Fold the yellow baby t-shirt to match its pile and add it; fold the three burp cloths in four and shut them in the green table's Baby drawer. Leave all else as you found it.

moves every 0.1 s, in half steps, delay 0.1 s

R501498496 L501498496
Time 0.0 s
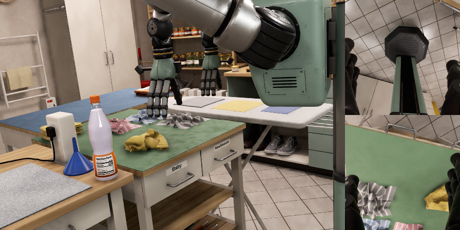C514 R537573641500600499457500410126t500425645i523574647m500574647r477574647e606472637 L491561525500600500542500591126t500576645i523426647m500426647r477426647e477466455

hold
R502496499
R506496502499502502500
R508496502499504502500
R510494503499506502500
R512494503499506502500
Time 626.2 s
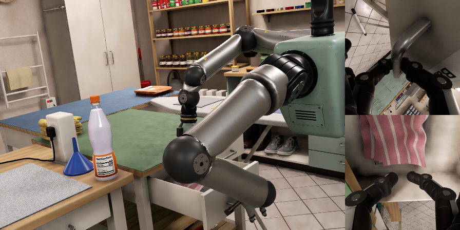C514 R502625564491599490574500433012t500485645i523602629m500514646r477595635e568522609 L545648536496551586452424543000t500503643i523423645m500491648r477416643e504570432

R495564496
R496554499e489536488
R500540500e491522487
R502520501
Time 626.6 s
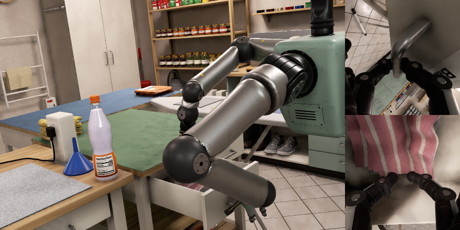C514 R500639564491599490574500433012t500485645i523602629m500514646r477595635e565531606 L545648536496551586452424543000t500503643i523423645m500491648r477416643e504569432

hold
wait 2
R502500499
R502502499
R502504501
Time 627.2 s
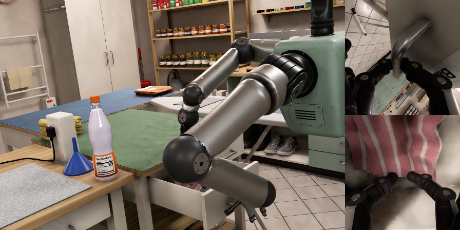C514 R500641564490599490574501433012t500485645i523602629m500514646r477595635e564533605 L545648536496551586452424543000t500503643i523423645m500491648r477416643e504569432

R502504501
R504504499
R504504499
R502504501
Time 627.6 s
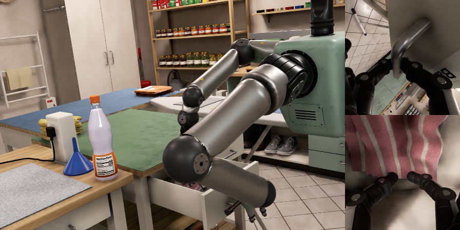C514 R500642563490599490574501433012t500485645i523602629m500514646r477595635e564533605 L545648536496551586452424543000t500503643i523423645m500491648r477416643e504569432

R502504501
R504504501
R502504501
R502504501
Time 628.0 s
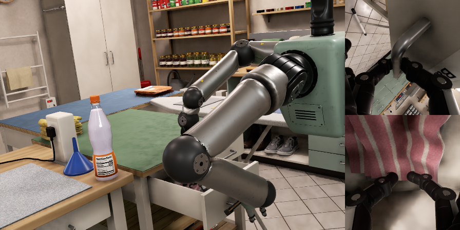C514 R501644564490599490574501433012t500485645i523602629m500514646r477595635e564535605 L545648536496551586452424543000t500503643i523423645m500491648r477416643e504569432

R502506499e499512502
R504506499e500520506
R504504501e500520506
R502504501
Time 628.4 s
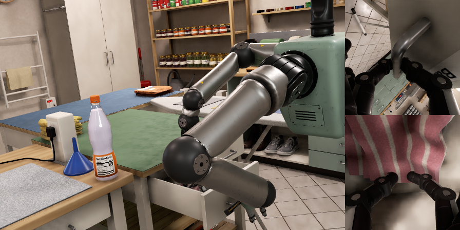C514 R501645563490599490574501433012t500485645i523602629m500514646r477595635e564537606 L545648536496551586452424543000t500503643i523423645m500491648r477416643e504570432

R502504499498500499500
R502504499
R504504501
R504504501
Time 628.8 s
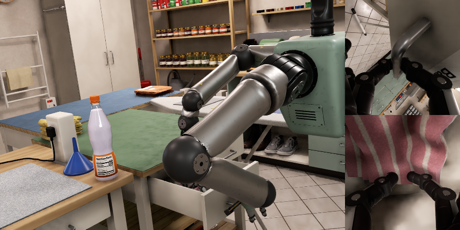C514 R500646563491599489574500433012t500485645i523602629m500514646r477595635e564539606 L545648536496551586452424543000t500503643i523423645m500491648r477416643e504570432

R502504501
R502504501
R502504501
R502506501
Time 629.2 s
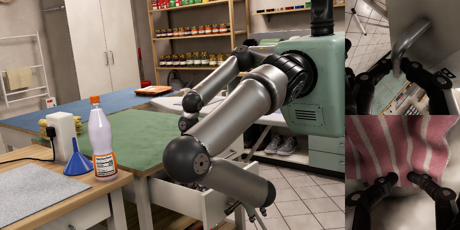C514 R501648563491599489574500433012t500485645i523602629m500514646r477595635e564540606 L545648536496551586452424543000t500503643i523423645m500491648r477416643e504570432

R504506499
R504504499
R504504501
R502504501
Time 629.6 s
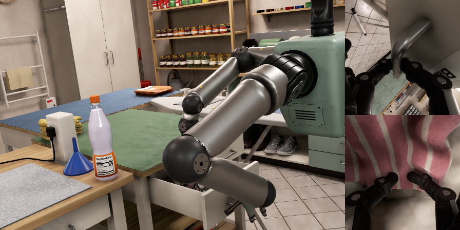C514 R501649563490599489574500433012t500485645i523602629m500514646r477595635e564541606 L545648536496551586452424543000t500503643i523423645m500491648r477416643e504570432

R502504501
R502504499
R502504499
R502504501
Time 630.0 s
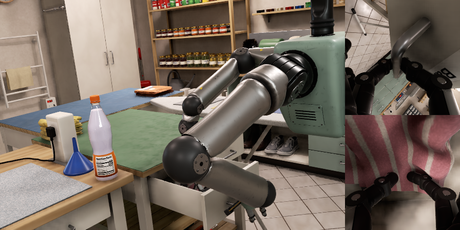C514 R501651563491599489574500433012t500485645i523602629m500514646r477595635e564542605 L545648536496551586452424543000t500503643i523423645m500491648r477416643e504570432

hold
hold
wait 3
R503496505
R500496508
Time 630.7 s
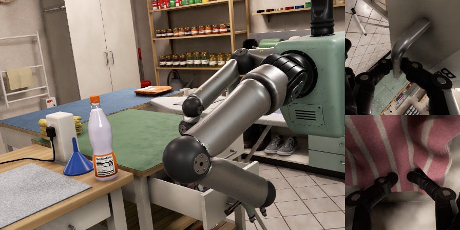C514 R500651563491599489574500433012t500485645i523602629m500514646r477595635e564542605 L545648536496551586452424543000t500503643i523423645m500491648r477416643e504570432

R499498510
R499498510500502500500
R499498510
R500498508
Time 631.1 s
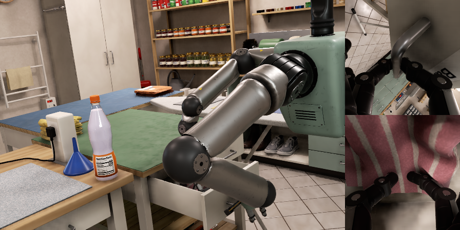C514 R500651566490599489574500432012t500485645i523602629m500514646r477595635e564542606 L545648536496551586452424543000t500503643i523423645m500491648r477416643e504570432

R500498508500502500500
R500496508
R501496511
R499496510
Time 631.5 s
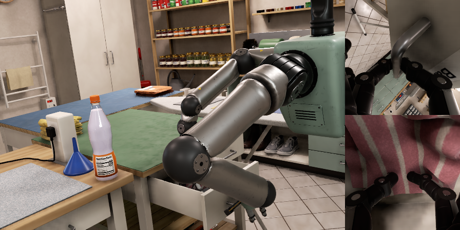C514 R499651567491599489573500432012t500485645i523602629m500514646r477595635e564542606 L545648536496551586452424543000t500503643i523423645m500491648r477416643e504570432

R499498510
R500498508502502501500
R500498508
R500498508
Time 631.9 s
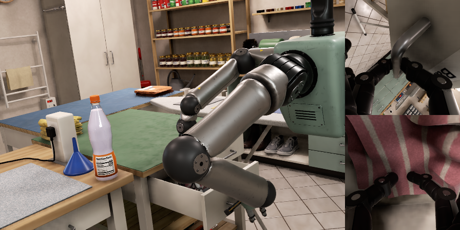C514 R498651570490599490572500431012t500485645i523602629m500514646r477595635e564542607 L545648536496551586452424543000t500503643i523423645m500491648r477416643e504570432

hold
hold
hold
R502490499t500497500m500502500
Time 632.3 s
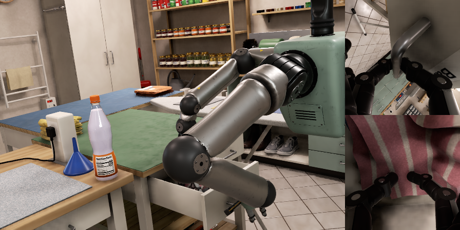C514 R498651571490599490572500431012t500485645i523602629m500514646r477595635e564542607 L545648536496551586452424543000t500503643i523423645m500491648r477416643e504570432

R502484499t500494500m500506500
R502480499t500491500m500509500
R503476497501498498500
R504478493
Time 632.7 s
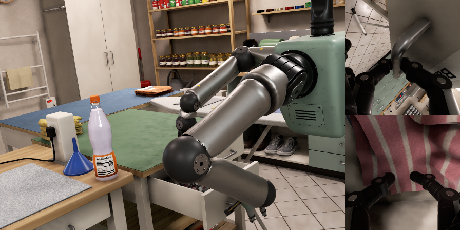C514 R498647570491599491573500431026t500478645i523602629m500521647r477595635e564540607 L545648536496551586452424543000t500503643i523423645m500491648r477416643e504570432

R505480491502498499500
R508482488503498497500
R509484482503498497500
R512492481503498497500
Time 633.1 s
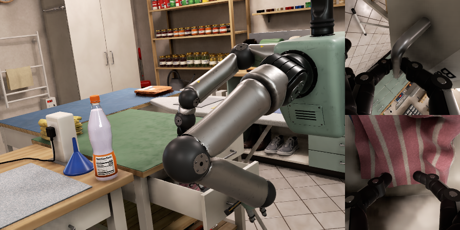C514 R499643567493599492574500433030t500475645i523602629m500523647r477595635e564537605 L545648536496551586452424543000t500503643i523423645m500491648r477416643e504570432

R512498481
R509508484502500499500
R507518490
R506522493
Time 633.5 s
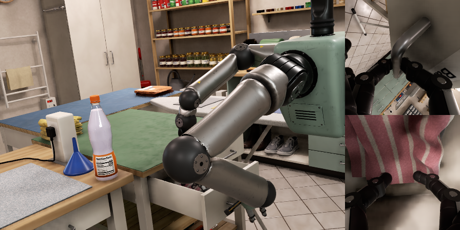C514 R501645564495600494574500433030t500475645i523602629m500523647r477595635e563538602 L545648536496551586452424543000t500503643i523423645m500491648r477416643e504570432

R505520497
R502518501e497524497
R502516501e498530499
R504514501e499518498
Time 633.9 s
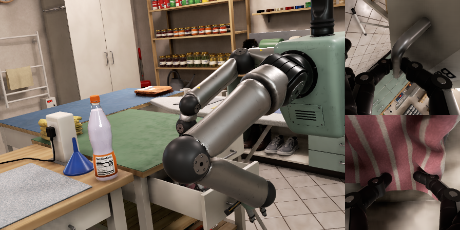C514 R501650564495600494574500433030t500475645i523602629m500523647r477595635e562543602 L545648536496551586452424543000t500503643i523423645m500491648r477416643e504570432

R504508501e497512497
R502504501e495506494
R502500501e497502495
hold
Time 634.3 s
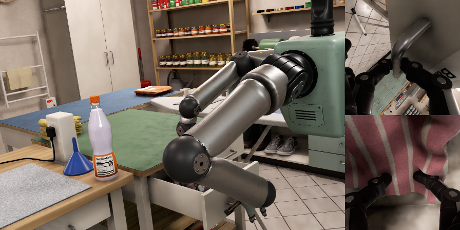C514 R501652564495600494574500433030t500475645i523602629m500523646r477595635e562544601 L545648536496551586452424543000t500503643i523423645m500491648r477416643e504570432

hold
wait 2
R503498503
R500498506
R500498508
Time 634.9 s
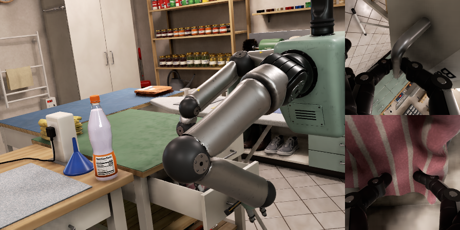C514 R501651564495600494574500433030t500475645i523602629m500523646r477595635e562544602 L545648536496551586452424543000t500503643i523423645m500491648r477416643e504569432

R500500508500502500500
R499500510
R499498510
R499498510
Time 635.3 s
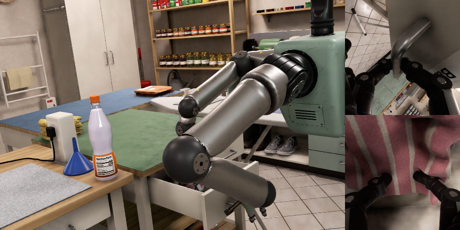C514 R500652566495600494573500432030t500476645i523602629m500523646r477595635e563544602 L545648536496551586452424543000t500503643i523423645m500491648r477416643e504569432

R499498510
R502498509500502500500
R502498509
R499500510
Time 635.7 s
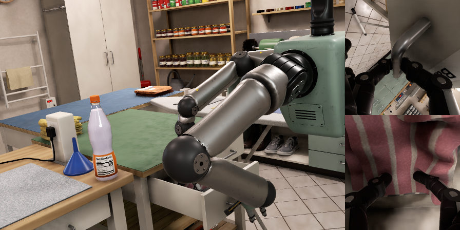C514 R499651568495600494573500432030t500476645i523602629m500523646r477595635e563544603 L545648536496551586452424543000t500503643i523423645m500491648r477416643e504569432

R499500510
R499498510500502500500
R499498510
R500500508
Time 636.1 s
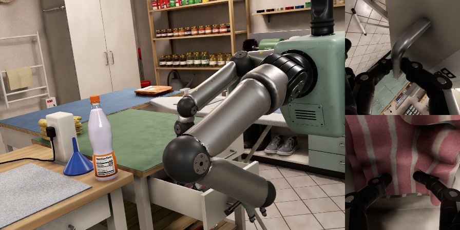C514 R499652570495600494572500431030t500476645i523602629m500523646r477595635e563545603 L545648536496551586452424543000t500503643i523423645m500491648r477416643e504569432

Rt500499500
hold
hold
R504480499
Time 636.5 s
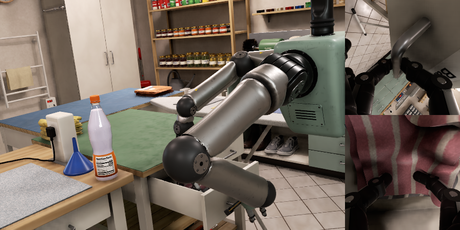C514 R498652571495600494572500431030t500476645i523602629m500523646r477595635e563545603 L545648536496551586452424543000t500503643i523423645m500491648r477416643e504569432

R504460499
R505442497
R508430494
R514422496
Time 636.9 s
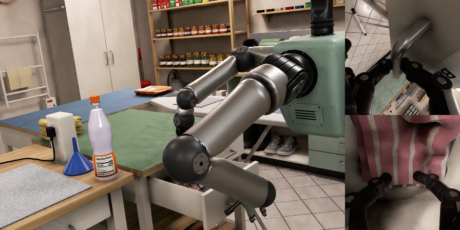C514 R500641569495600494573499431028t500477645i523602629m500523646r477595635e564538606 L545648536496551586452424543000t500503643i523423645m500491648r477416643e504569432

R516414501501500502500
R523420500
R529428500500498500500
R530436505
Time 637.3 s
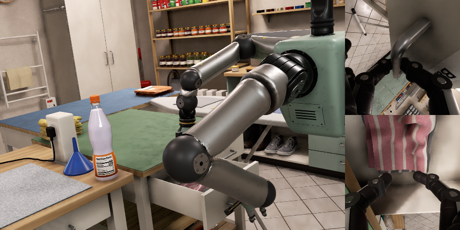C514 R504624570494600495573501431030t500475645i523602629m500523646r477595635e568527611 L545648536496551586452424543000t500503643i523423645m500491648r477416643e504569432

R532440513498498499500e525460528
R538446526498498499500e533460537
R546446536
R552452542498498499500
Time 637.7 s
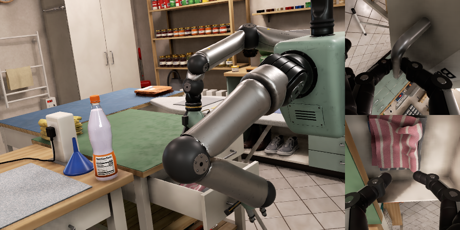C514 R510613574493600494574501432030t500475645i523602629m500523646r477595635e573520617 L545648536496551586452424543000t500503643i523423645m500491648r477416643e504570432

R553456547
R554460551
R550464550499500502500
R551470548
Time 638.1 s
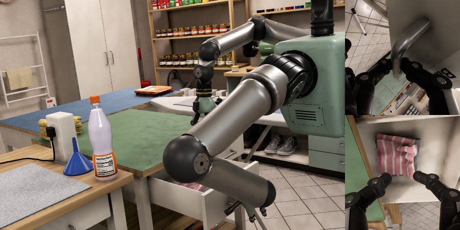C514 R521604584493600493574500433030t500475645i523602629m500523646r477595635e584514629 L545648536496551586452424543000t500503643i523423645m500491648r477416643e504569432

R548474549
R548474549e551480532
R548476549e555468524
R550476552e558466521
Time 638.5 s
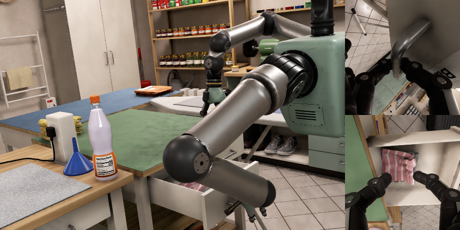C514 R532599595492599493574501433030t500475645i523602629m500523646r477595635e597510638 L545648536496551586452424543000t500503643i523423645m500491648r477416643e504569432

R550478552e560476524
R551480554e561488526
R550482556e561494526
R552484559e560496522
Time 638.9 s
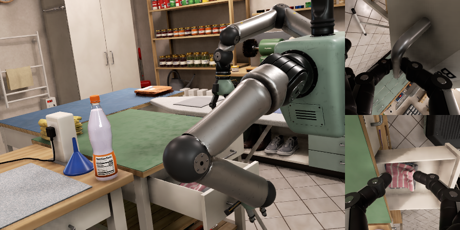C514 R543594609492599492574501433030t500475645i523602629m500523646r477595635e614505646 L545648536496551586452424543000t500503643i523423645m500491648r477416643e504569432

R552488557
R549490554
R542492550e551494511
R533496539e538482498
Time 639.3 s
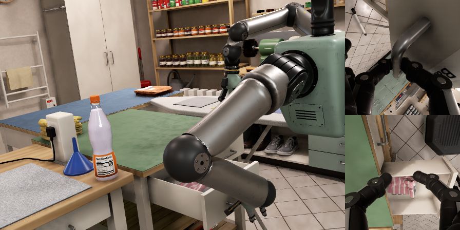C514 R552592619492599492574501433030t500475645i523602629m500523646r477595635e625505649 L545648536496551586452424543000t500503643i523423645m500491648r477416643e504569432

R526498526e524486497
R515498513
R505498504
hold
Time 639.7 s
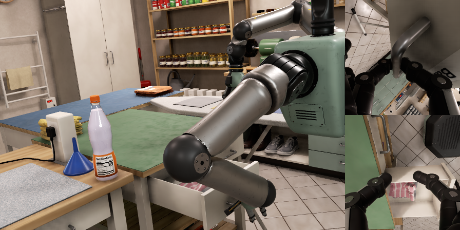C514 R556592625492599492574501433030t500475645i523602629m500523646r477595635e632502650 L545648536496551586452424543000t500503643i523423645m500491648r477416643e504569432

hold
hold
hold
R490504485501498498500
R475508466
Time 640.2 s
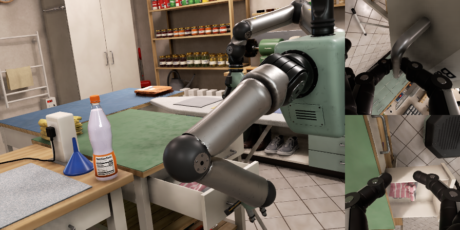C514 R555592623493599493574500433030t500475645i523602629m500523646r477595635e630502649 L546648536496551586452424543000t500503643i523423645m500491648r477416643e504569432

R459514448502500499500
R449518439502500499500
R448524435503500497500
R450526436503500497500
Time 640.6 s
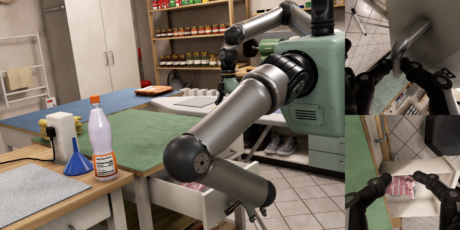C514 R545596611496600494575500433030t500475645i523602629m500523646r477595635e613503644 L545648536496551586452424543000t500503643i523423645m500491648r477416643e504569432

R449528437502500499500e418506460
R449528439502500499500
R449530437502500499500
R448534435502500499500
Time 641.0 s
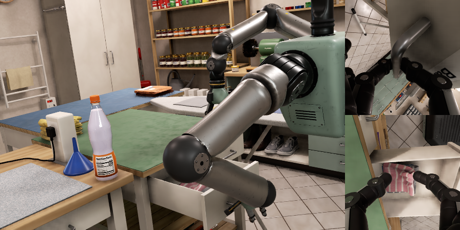C514 R533603597498600497575499433030t500475645i523602629m500523646r477595635e595505635 L545648536496551586452424543000t500503643i523423645m500491648r477416643e504569432

R447538432505500497500
R446540434
R451544440502500499500
R459550448505500497500
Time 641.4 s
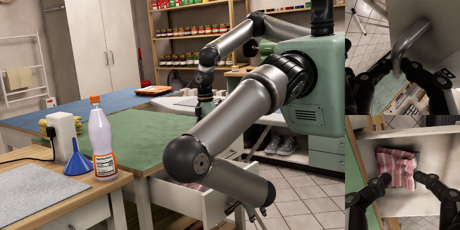C514 R521612583501600499575499433030t500475645i523602629m500523646r477595635e579512621 L545648536496551586452424543000t500503643i523423645m500491648r477416643e504570432

R469556462
R477560472502498499500e461536455
R485566481502498499500
R491566487504500499500
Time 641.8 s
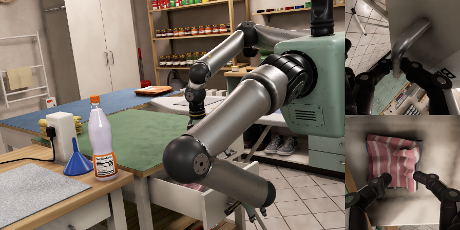C514 R515624576503600502575499434030t500475645i523602629m500523646r477595635e571518613 L545648536496551586452424543000t500503643i523423645m500491648r477416643e504570432

R496554493
R499538496502500499500
R502520499
hold
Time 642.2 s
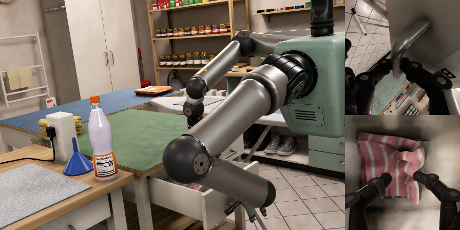C514 R514636575505600504575499434030t500475645i523602629m500523646r477595635e566527607 L545648536496551586452424543000t500503643i523423645m500491648r477416643e504570432

hold
R504498501
R502500501
R502504501
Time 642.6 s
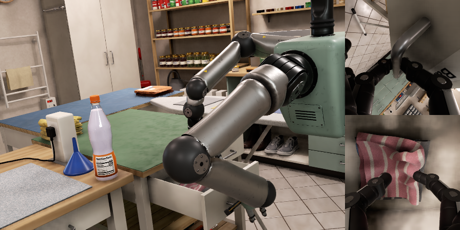C514 R514636575504600504575500434030t500475645i523602629m500523646r477595635e566527607 L545648536496551586452424543000t500503643i523423645m500491648r477416643e504570432

R502506501
R501508502
R501510502499500502500
R502510501
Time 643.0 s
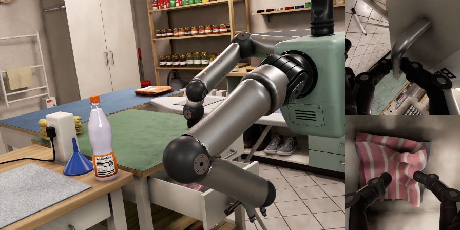C514 R514638575504600504575500434030t500475645i523602629m500523646r477595635e566528607 L545648536496551586452424543000t500503643i523423645m500491648r477416643e504570432

R504510501
R504510501
R501508502
R501508502499502502500
